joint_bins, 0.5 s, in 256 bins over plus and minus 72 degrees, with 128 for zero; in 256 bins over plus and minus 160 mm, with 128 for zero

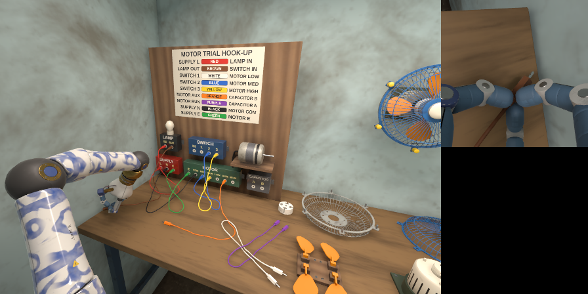R joints 103 -36 113 98 67 85 -59, 395 356 42, -23 52 -83, 63 73 28, 6, tips 0 -10 132, 10 5 132, -9 6 132. Torso joints 327. Base. Camera -66 -306 547, 88 35 -33, 37 -93 2

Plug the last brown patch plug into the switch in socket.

125 134 120 126 126 128 141 0 128 130 128 125 126 126 131 127 127 128 128 128 128
